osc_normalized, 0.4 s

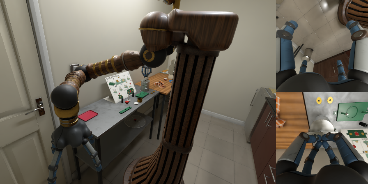R 380 -826 213, 1 0 -100, 87 49 0, 11, tips 0 -16 177, 15 -3 176, -2 14 177, -15 2 176. L 289 586 240, 0 0 -100, 0 -100 0, 195, tips 0 110 179, 110 0 179, 0 -110 179, -110 0 179. Base. Camera -58 900 731, 27 -88 -40, -94 -32 6

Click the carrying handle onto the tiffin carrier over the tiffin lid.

[-0.002, 0.007, -0.107, 0.000, 0.000, 0.000, 1.00, 0.000, -0.007, 0.005, 0.000, 0.000, 0.000, 0.000, 0.000, 0.000, 0.000, 0.000, 0.000, -0.003, 0.004, -0.001, 0.000, 0.000, 0.000, -1.00, 0.000, 0.000, 0.000, 0.000, 0.000, 0.000, 0.000, 0.000, 0.000, 0.000, 0.000, 0.000, 0.000, 0.000, 0.000]
